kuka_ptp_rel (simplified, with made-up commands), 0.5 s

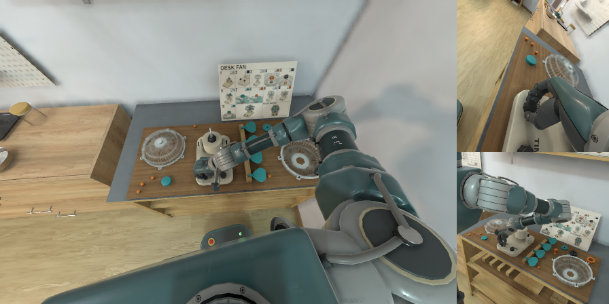R joints 69 34 -118 109 28 -30 44, 390 29 49, 1 -1 -100, 43 90 0, 20, tips 15 27 124, 26 60 124, 6 63 124, -11 43 56, -22 41 51. Torso joints 842. Base. Head -14 60. Camera 115 -20 726, 48 -11 -87, -23 -97 0

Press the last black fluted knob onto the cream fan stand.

PTP_REL {A1 0.89, A2 0.35, A3 -0.07, A4 0.96, A5 0.70, A6 -0.39, A7 -0.14}
GRIP(4.9)
SET_index({index_x 0.3, index_y 0.7, index_z 1.2})
